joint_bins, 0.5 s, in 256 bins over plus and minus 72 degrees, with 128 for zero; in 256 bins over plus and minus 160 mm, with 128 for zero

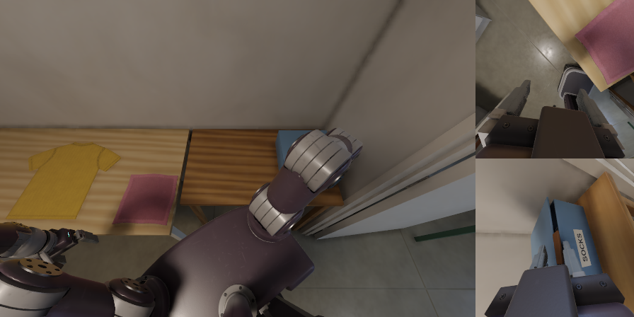R joints 84 28 82 95 -3 -91 65, 111 -517 129, 16 -90 -41, -46 30 -84, 33. L joints 34 31 15 114 1 20 -31, 347 377 182, 0 -1 -100, 7 -100 1, 94. Torso joints 785. Base. Head -33 58. Camera -1 -38 866, 44 -29 -85, -54 -84 0

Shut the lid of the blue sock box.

128 132 129 124 128 127 129 90 128 128 128 128 128 128 128 255 128 128 128 128 128 128
